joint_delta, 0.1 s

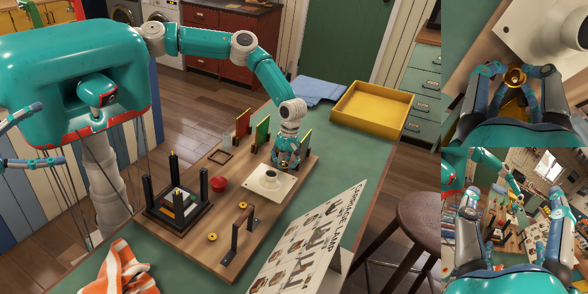R joints 35 45 5 103 128 -80 62, 416 -215 1273, -4 100 -7, 97 2 -26, 126, tips 0 -73 123, 72 0 123, 0 72 123, -72 0 123. L joints 69 63 -91 64 -75 60 -66, 535 458 907, 5 -6 -100, 23 -97 7, 34, tips 0 24 123, 23 0 123, 0 -24 123, -24 0 123. Torso joints 531. Camera 1014 -299 1628, -59 54 -60, 67 74 2

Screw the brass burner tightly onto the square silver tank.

L500501501499501501498485t500491496i487500494m500514494r515500493
